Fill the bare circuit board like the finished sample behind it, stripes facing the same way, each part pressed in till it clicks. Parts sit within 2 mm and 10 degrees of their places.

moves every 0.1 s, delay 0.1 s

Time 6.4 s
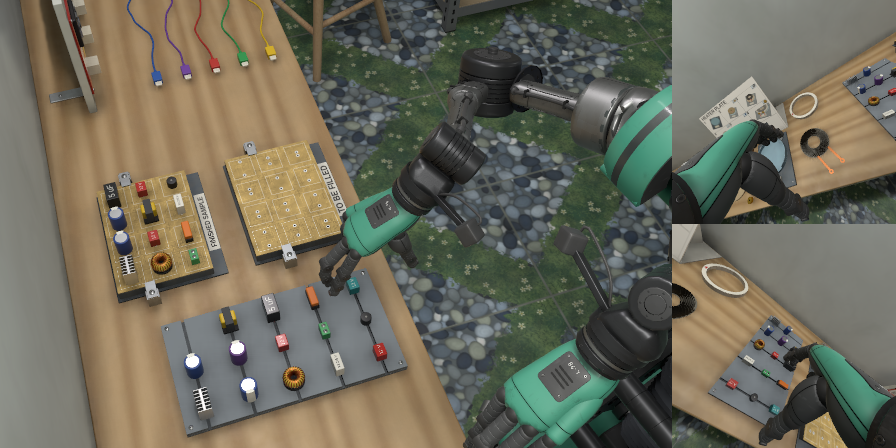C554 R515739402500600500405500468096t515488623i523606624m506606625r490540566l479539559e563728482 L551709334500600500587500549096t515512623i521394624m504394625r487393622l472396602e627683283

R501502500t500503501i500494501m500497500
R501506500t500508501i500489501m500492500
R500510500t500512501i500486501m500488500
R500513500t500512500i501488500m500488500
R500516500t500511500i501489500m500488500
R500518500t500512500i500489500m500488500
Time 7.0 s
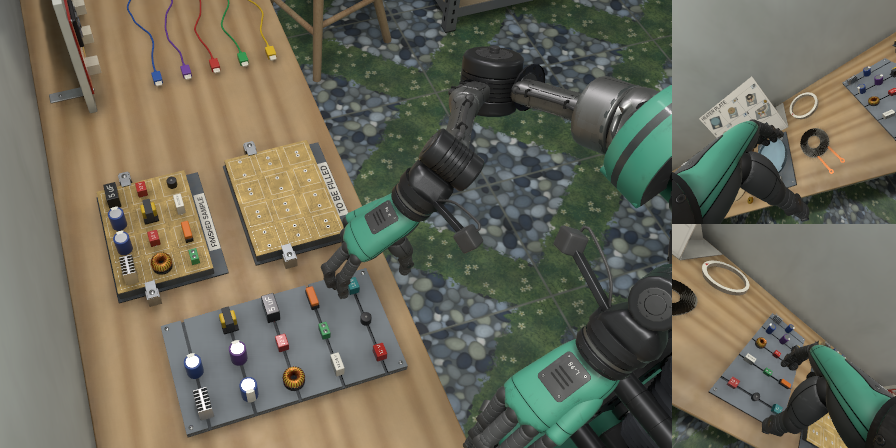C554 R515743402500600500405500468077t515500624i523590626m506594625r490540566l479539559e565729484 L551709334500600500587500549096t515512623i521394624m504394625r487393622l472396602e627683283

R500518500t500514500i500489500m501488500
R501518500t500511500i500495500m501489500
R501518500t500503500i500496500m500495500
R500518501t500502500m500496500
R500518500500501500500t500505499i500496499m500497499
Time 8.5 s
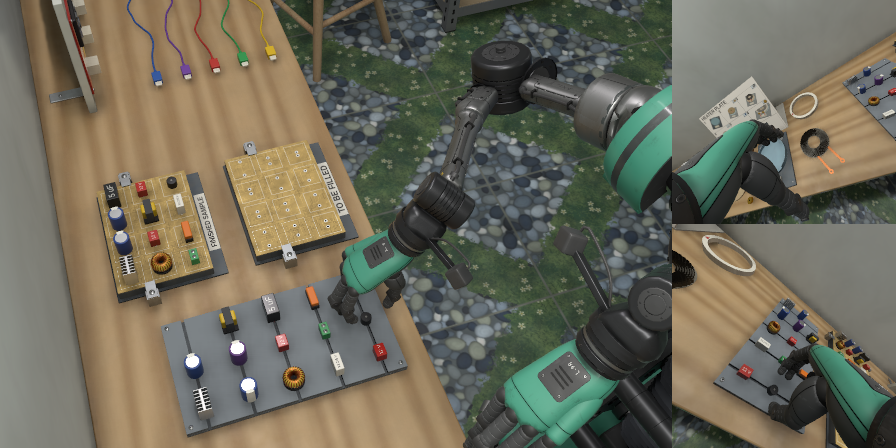C554 R515762402500600500405500469042t515518624i524575626m507575625r490541566l479539560e570731488 L551709334500600500587500549096t515512623i521394624m504394625r487393622l472396602e627683283

Re504522492
Re507535486
R500499500500500501500e509541481
Re510541477
Re511540474
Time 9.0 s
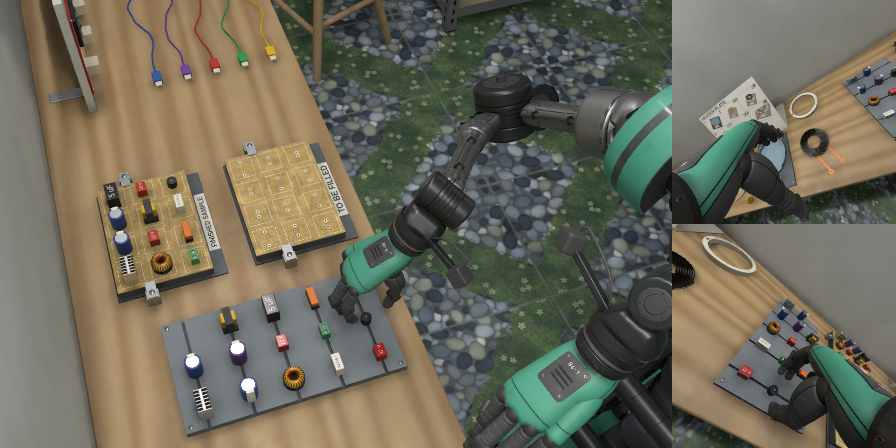C554 R515762402500600500405500469042t515518624i524575626m507575625r490541566l479539560e573743483 L551709334500600500587500549096t515512623i521394624m504394625r487393622l472396602e627683283

Re512537470
R500500500e512535467
Re512532465
R500500500e512529463
Re513526462
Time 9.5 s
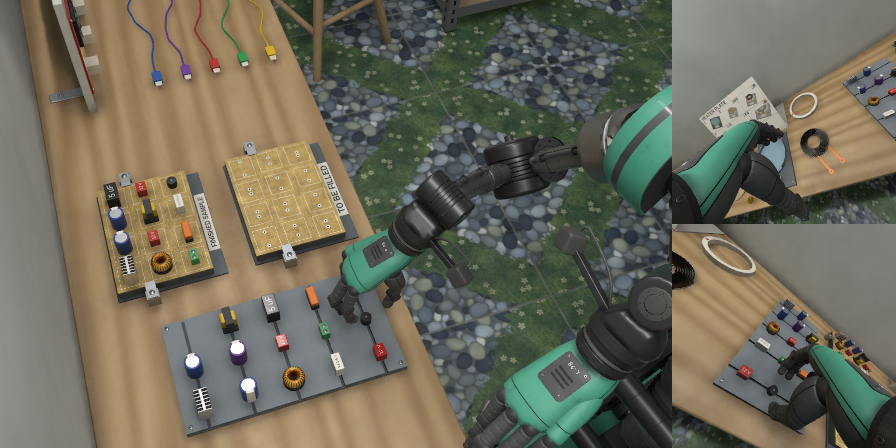C554 R515762402500600500405500469042t515518624i524575626m507575625r490541566l479539560e579762467 L551709334500600500587500549096t515512623i521394624m504394625r487393622l472396602e627683283

Re513522460
R500499500e513519459
Re510512469
R500500500
hold
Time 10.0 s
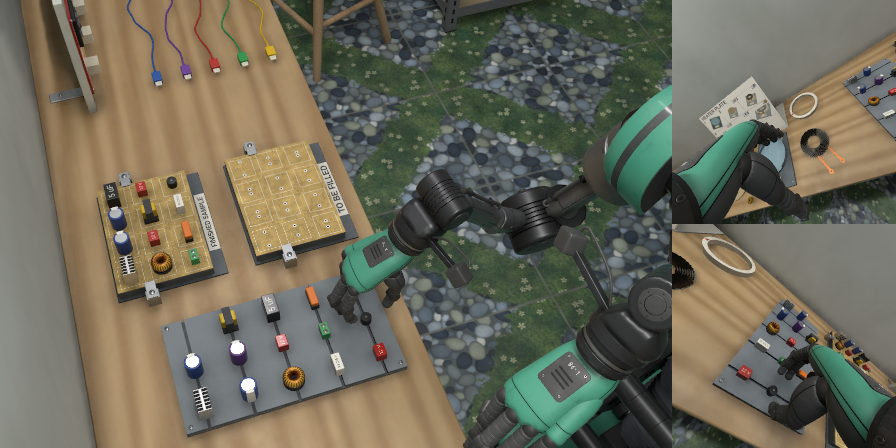C554 R515762402500600500405500469042t515518624i524575626m507575625r490541566l479539560e585773448 L551709334500600500587500549096t515512623i521394624m504394625r487393622l472396602e627683283

hold
hold
R500509500t500502500i500498500m500499500
R500517500t500506500i500494500m500495500
R500517500
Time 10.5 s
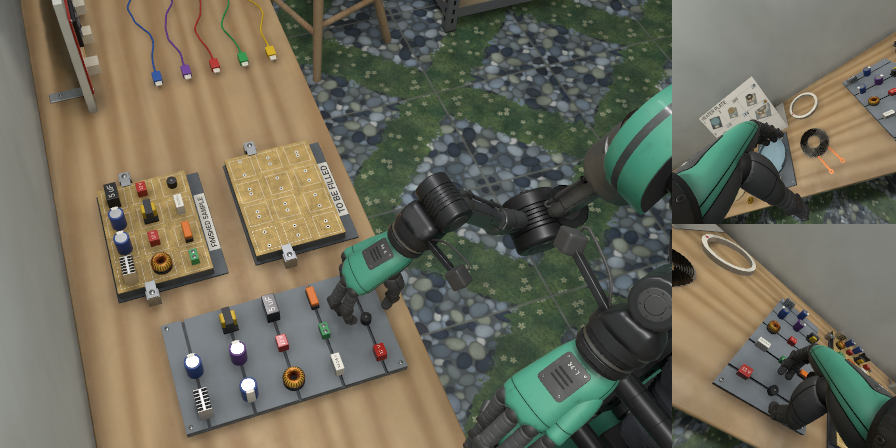C554 R515765402500600500405500469040t515519624i524574626m507574625r490541566l479539560e586773448 L551709334500600500587500549096t515512623i521394624m504394625r487393622l472396602e627683283

R500511500i500494500m500495500
Rt500503500i500494500m500495500
Rt500503500i500494500m500495500
Rt500503500i500494500m500495500
R500500500t500504500i500494500m500495500
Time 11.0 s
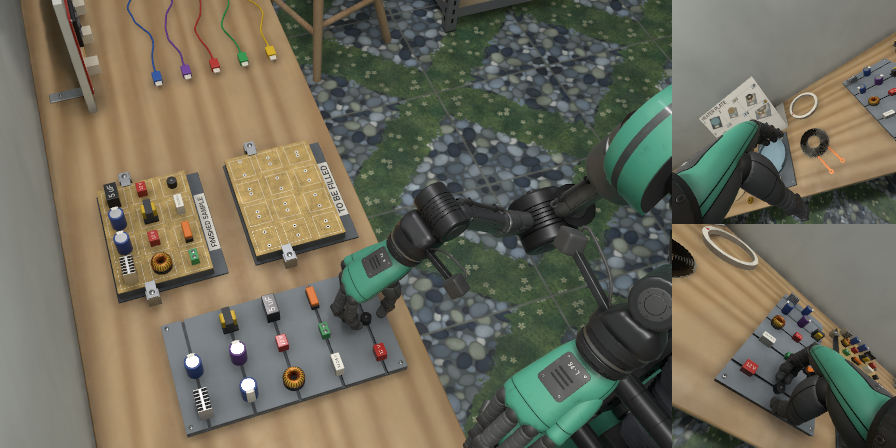C554 R515769402500600500405500469024t516526624i524564626m507566625r490541566l479539560e590774449 L551709334500600500587500549096t515512623i521394624m504394625r487393622l472396602e627683283

Rt499504500i500494499m500495500
Rt499504500i500494499m500495500
Rt500504500i500494500m500495500
Rt500504500m500495500
Rt501500500i500499500m500499500
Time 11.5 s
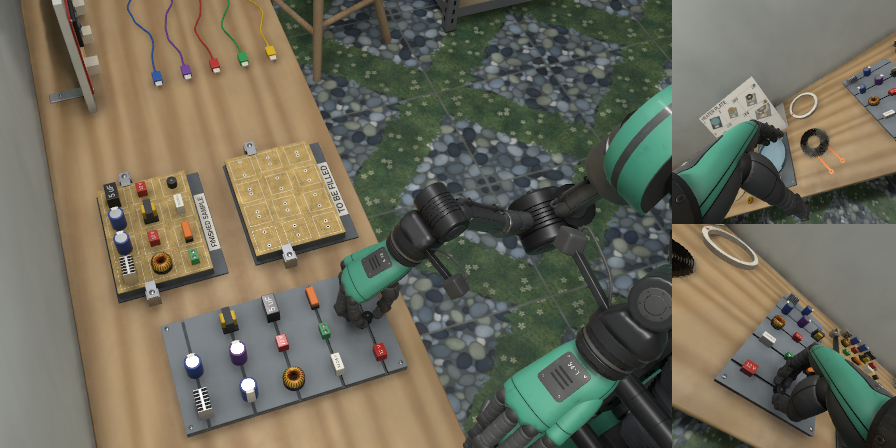C554 R514769402500600500405500469011t515531624i524556626m507559626r490541566l479539560e590774449 L551709334500600500587500549096t515512623i521394624m504394625r487393622l472396602e627683283

R501499500t500504499i499498499m500498499r500500499l500500499
R501493500t501509497i499496498m499496497r500500497l500500497
R500484502t501512497i499495498m499494497
R497474510t501511497r500500497l501501497
R493470521i499495498m500494498r500500497
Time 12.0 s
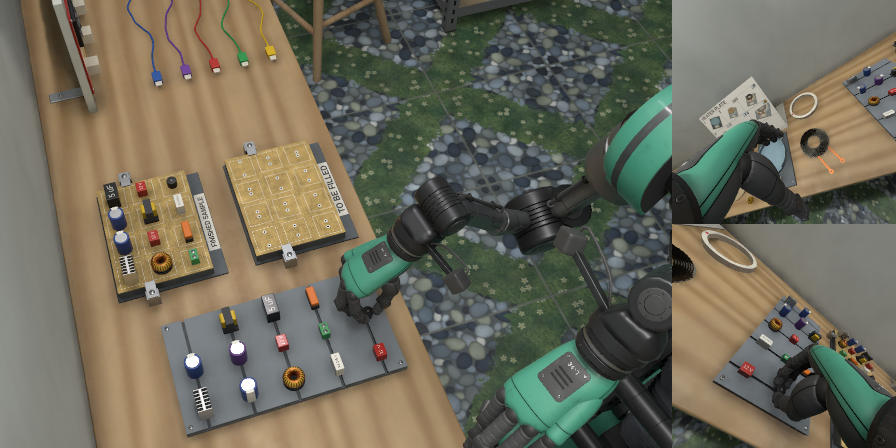C554 R515764402500600500405500469009t515533624i524555625m506558625r490540564l479539557e588774448 L551709334500600500587500549096t515512623i521394624m504394625r487393622l472396602e627683283

R487476536r500500497l501501498
R483487549r500500497l500500498
R482496555
R481500556r500501497l500500498
R481502556e501496516
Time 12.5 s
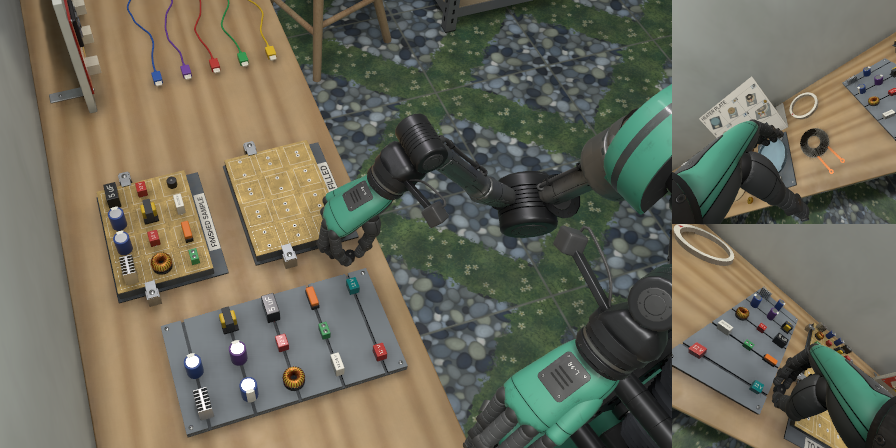C554 R507756424500600500405500469009t515533624i524554625m506558625r490540559l479540554e583770454 L551709334500600500587500549096t515512623i521394624m504394625r487393622l472396602e627683283

R481503556e499495515
R481503556t500510497r499501498l500501498e498493516
R481502556e496490517
R482501556e495489517
R481502555501501501500e493487517
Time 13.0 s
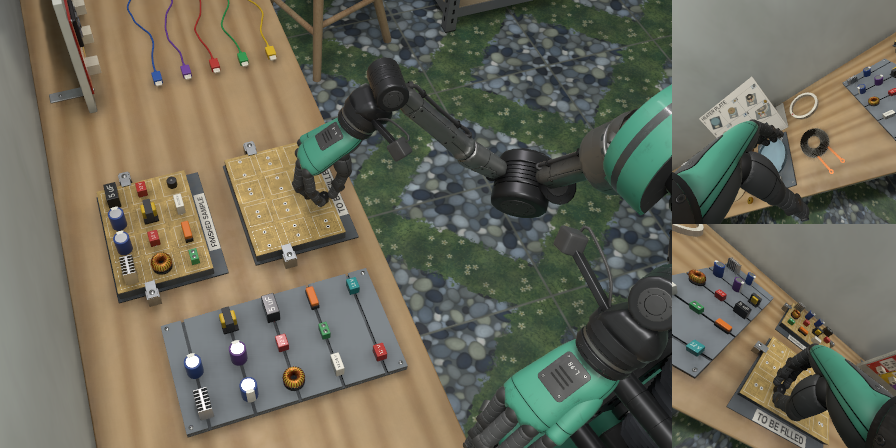C554 R497758453500600499405500469009t515533624i524554625m506558625r490542556l478541551e582766462 L551709334500600500587500549096t515512623i521394624m504394625r487393622l472396602e627683283

R481502554e492486516
R482503552
R486504544
R489506534
R493507520
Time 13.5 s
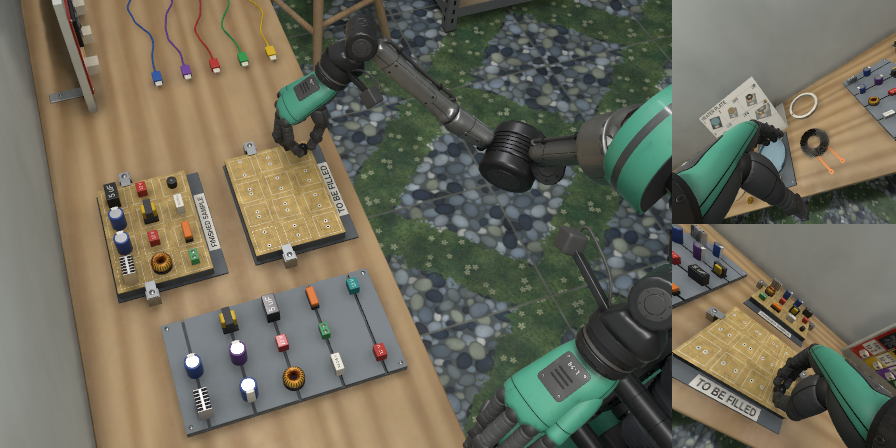C554 R489760479500600500405500469008t515533624i524554625m506558625r490542556l478542551e578759471 L551709334500600500587500549096t515512623i521394624m504394625r487393622l472396602e627683283

R497507508
hold
R500501500
hold
hold
R499504498501499497500
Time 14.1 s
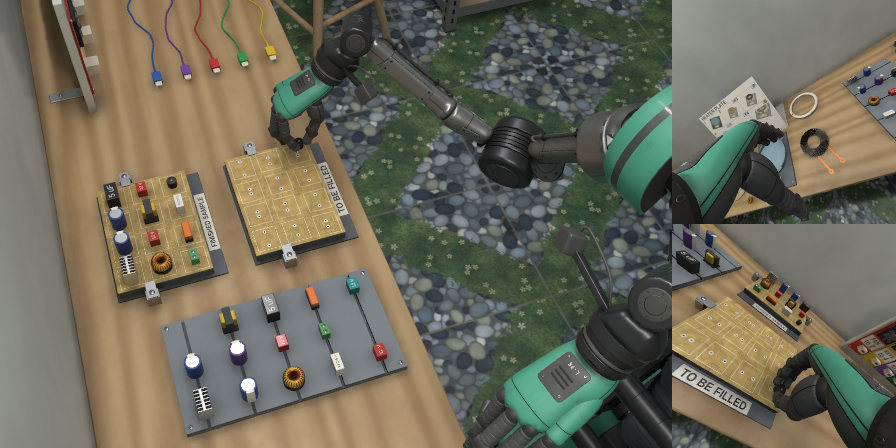C554 R488762483500600500405500469008t515533624i524554625m506558625r490542556l478542551e577758472 L551709334500600500587500549096t515512623i521394624m504394625r487393622l472396602e627683283

R497507497502499495500
R497507498
R499504500
R501504500
R501504500
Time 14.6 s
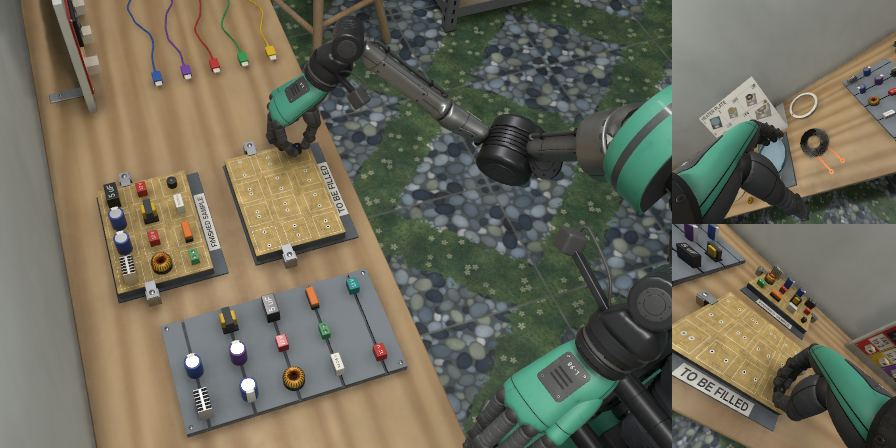C554 R487765482504600502405504469008t515533624i524554625m506558625r490542556l478542551e577757472 L551709334500600500587500549096t515512623i521394624m504394625r487393622l472396602e627683283

R500503500
hold
hold
hold
hold
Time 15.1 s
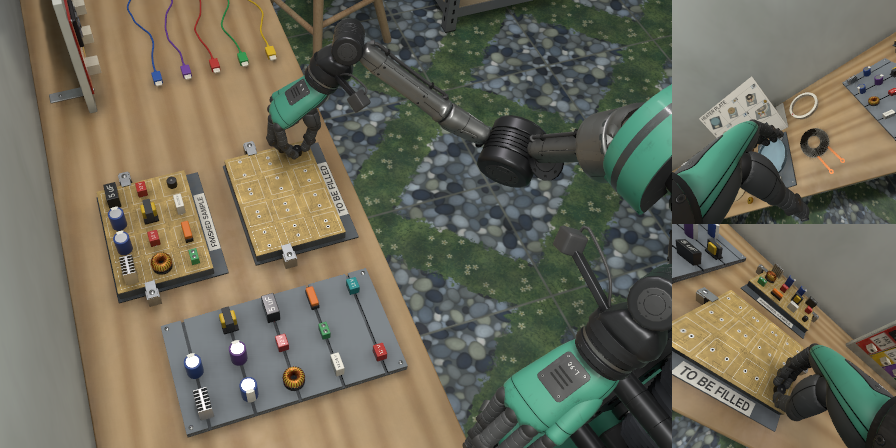C554 R487766482504600502405504469008t515533624i524554625m506558626r490542556l478542551e577758472 L551709334500600500587500549096t515512623i521394624m504394625r487393622l472396602e627683283

R500500500t500507498i499497499m500494498r500501500
R500501500t500503499i500499499m500498499
R501500500t500499500i500501500m500501500r500499500
R501498500t500499500i500501500r500499500
R500496500t500498500i500502500m500502500
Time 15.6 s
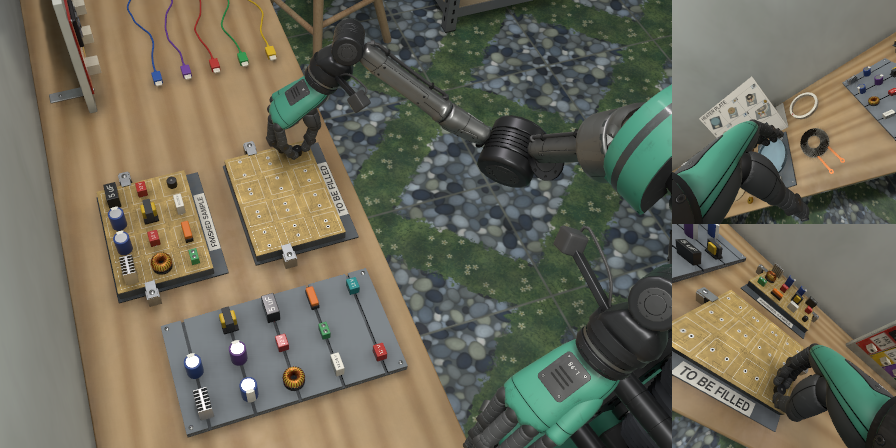C554 R487766482504600502405504469010t515532624i524555625m506559626r490542556l478542551e577758472 L551709334500600500587500549096t515512623i521394624m504394625r487393622l472396602e627683283

R500493500t500497500i500502500m500502500
R498490500500500501500t500495500i500508500m500507499r500500501l500499501
R494489499499500502500i500510500r500498503l501497503
R490493497499500503500t500498500r500499506l500498505
R489499497499500503500m500501500r500499504
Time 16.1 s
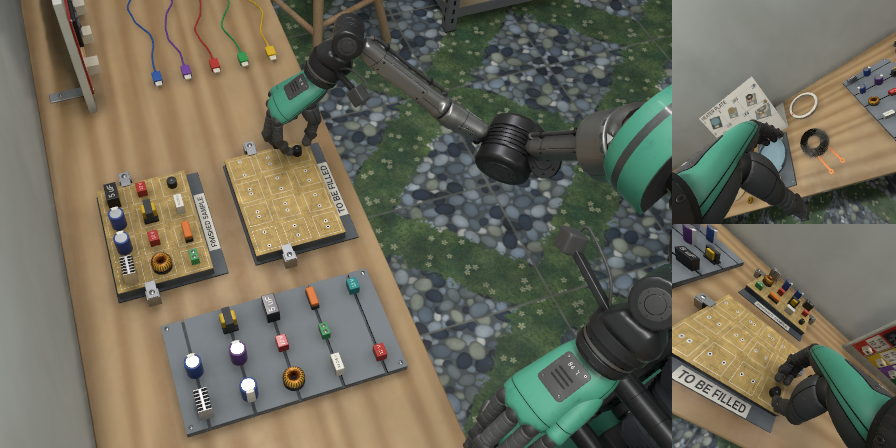C554 R486762482503600501405503469022t514527624i524563625m506566625r490541558l478540552e576756472 L551709334500600500587500549096t515512623i521394624m504394625r487393622l472396602e627683283

R493506498r500500503l500500502
R498512499r500500502l501500502
R502518500r500500502
R502522501r500500502l501500502
R501523501t501500501r500500502l500500502
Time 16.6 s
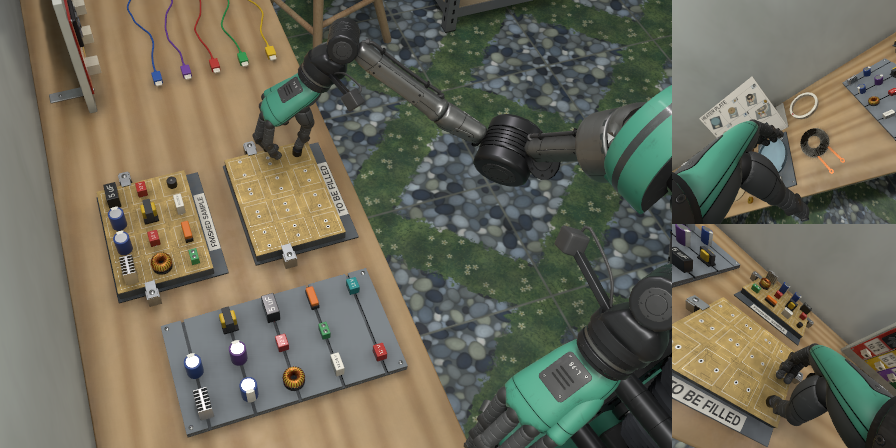C554 R483764481499600501405499469025t514527624i524567625m506567625r490540563l479539557e575756471 L552708333500600500587500549096t515512623i521394624m504394625r487393622l472396602e627683283

R499523501t501498502r500500502
Rl500500501
Rt501495503
R498520500t501489503i499504500m500504500
R500506500499500500500t501487502i499505500m500505500
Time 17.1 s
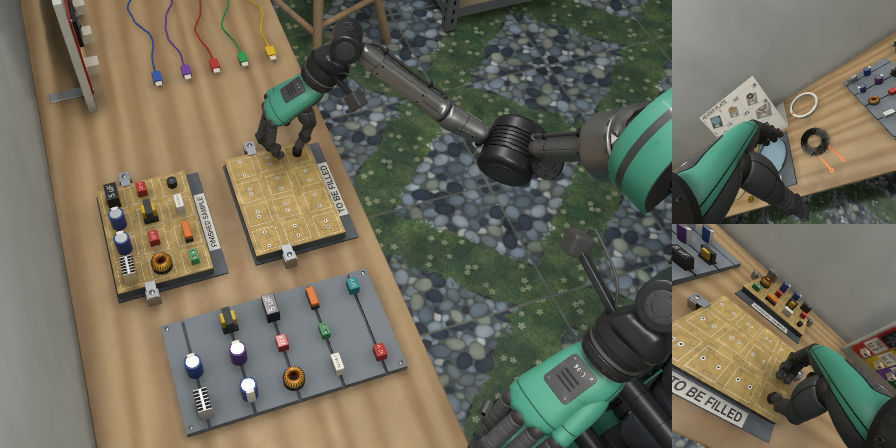C554 R484764482499600501405500469021t515531623i524567625m506567625r490540566l478539559e576757472 L553709333500600501587500549096t515512623i521394624m504394625r487393622l472396602e627683283

R501491497500500501500t501486502
R504483486t502485502
R507478472t500497500
R510486457t499504499
R510495449
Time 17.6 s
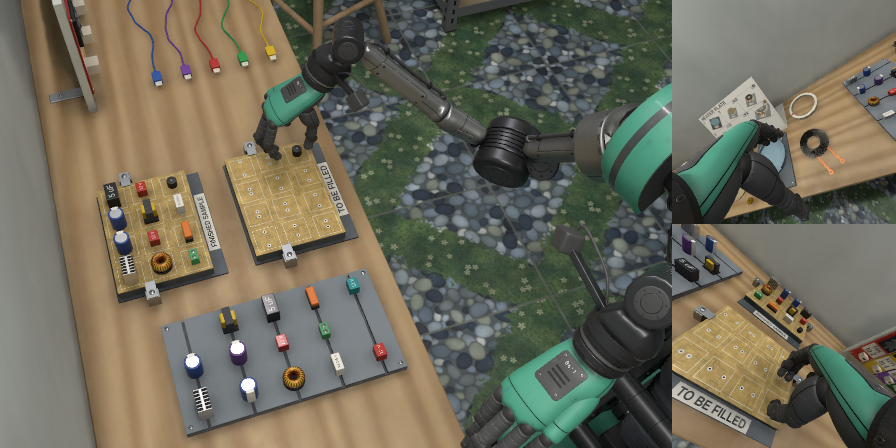C554 R485759476499600502405500469041t516516625i523572625m506572625r490540566l478539559e575757471 L551709334500600500587500549096t515512623i521394624m504394625r487393622l472396602e627683283

R510502445e503515480
R510503445499500499500t500502500
R510502445
R510501445
R511502444
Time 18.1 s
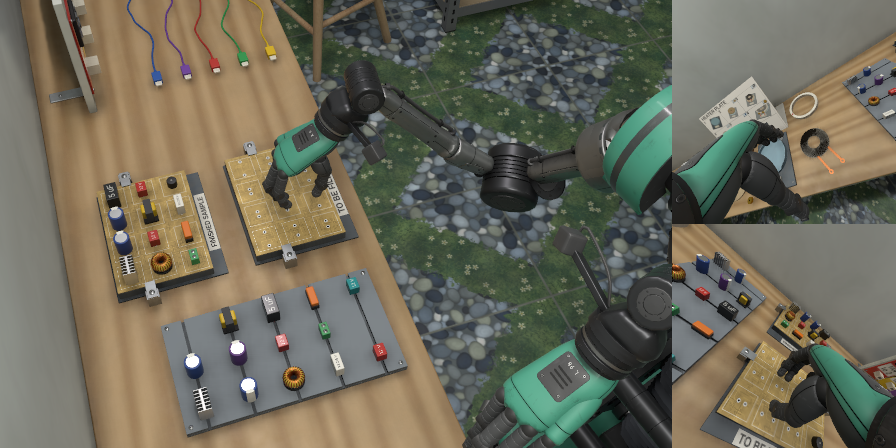C554 R490758448499600502405499469035t515522624i523572625m506572625r490540566l478539559e577764462 L551709334500600500587500549096t515512623i521394624m504394625r487393622l472396602e627683283

R510503445
R510503445
R510502445
R510503445499500500500
R510503446
